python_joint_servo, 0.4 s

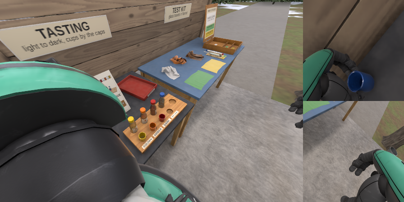R joints 81 49 -68 110 -120 82 -130, 519 -135 312, 0 0 -100, 99 14 0, 50, tips 15 14 124, 24 79 125, 6 79 126, -10 40 66, -21 39 59. L joints 46 85 -124 31 153 -23 7, 94 888 42, -14 -4 -99, -19 -98 7, 33, tips 15 -23 124, 24 -72 126, 7 -69 125, -10 -40 60, -21 -40 54. Torso joints 345. Base. Head 45 45. Camera 74 58 583, 47 50 -73, 70 -71 -3
right.servo_j([1.418, 0.850, -1.181, 1.919, -2.101, 1.424, -2.274])
right.gripper.move(0.050)
right.move_thumb(0.015, 0.014, 0.124)
right.move_index(0.024, 0.079, 0.125)
right.move_middle(0.006, 0.079, 0.126)
right.move_ring(-0.010, 0.040, 0.066)
right.move_little(-0.021, 0.039, 0.059)
left.servo_j([0.809, 1.485, -2.158, 0.537, 2.672, -0.407, 0.128])
left.gripper.move(0.033)
left.move_thumb(0.015, -0.023, 0.124)
left.move_index(0.024, -0.072, 0.126)
left.move_middle(0.007, -0.069, 0.125)
left.move_ring(-0.010, -0.040, 0.060)
left.move_little(-0.021, -0.040, 0.054)
torso.move(0.345)
base.move(0.000, 0.000, 0.000)
head.move(0.783, 0.785)

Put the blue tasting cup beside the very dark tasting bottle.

right.servo_j([1.417, 0.852, -1.180, 1.921, -2.101, 1.424, -2.274])
right.move_index(0.024, 0.080, 0.125)
right.move_little(-0.022, 0.040, 0.058)
left.servo_j([0.916, 1.558, -2.138, 0.619, 2.455, -0.413, 0.226])
left.gripper.move(0.018)
left.move_thumb(0.017, -0.040, 0.120)
left.move_index(0.023, -0.062, 0.124)
left.move_middle(0.006, -0.062, 0.122)
left.move_ring(-0.010, -0.041, 0.057)
left.move_little(-0.021, -0.041, 0.051)
